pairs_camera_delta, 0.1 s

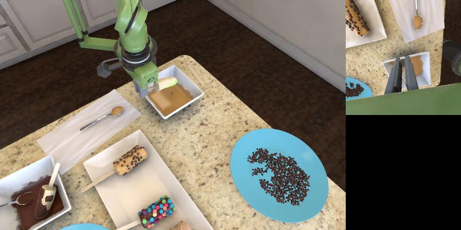R -88 -59 624, -3 54 84, -61 -68 41, 9. Camera 608, 2 -54 -84

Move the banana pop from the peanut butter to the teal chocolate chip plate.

position x=+1 y=-1 z=-2 rotation rx=+0.7 ry=+0.9 rz=-0.3 grip=-1
